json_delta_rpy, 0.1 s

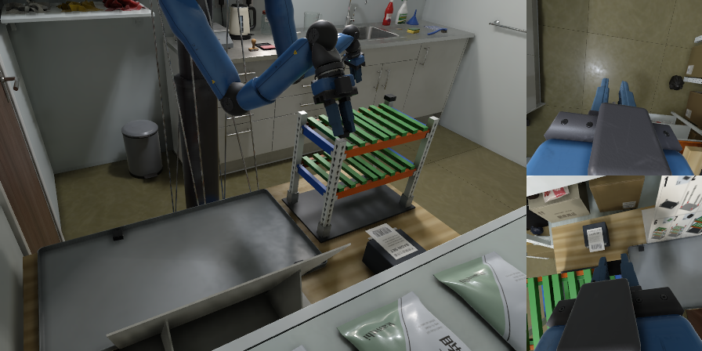R 656 -129 348, 57 -17 -80, -28 -96 0, 25. L 192 691 173, 10 37 -92, 95 -31 -2, 22. Base. Camera 1064 -825 730, -57 60 -56, 70 71 5

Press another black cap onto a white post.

{"right": {"position": {"x": -0.2, "y": 0.2, "z": -0.3}, "grip": 0.00}}
